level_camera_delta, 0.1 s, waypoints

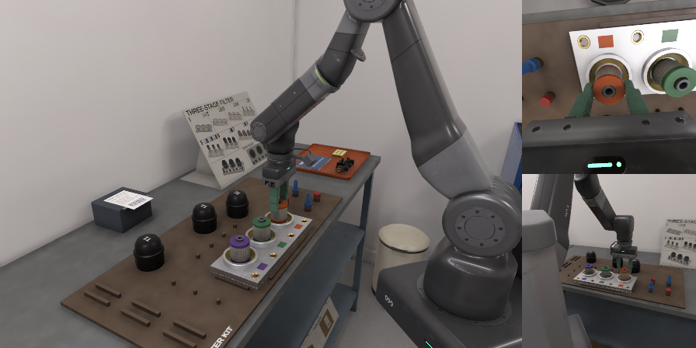R 48 457 893, 0 100 0, -48 0 -88, 45. Base. Camera 543, 0 38 92, 100 0 0

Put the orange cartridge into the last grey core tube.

R500506500501500500490 B501500500
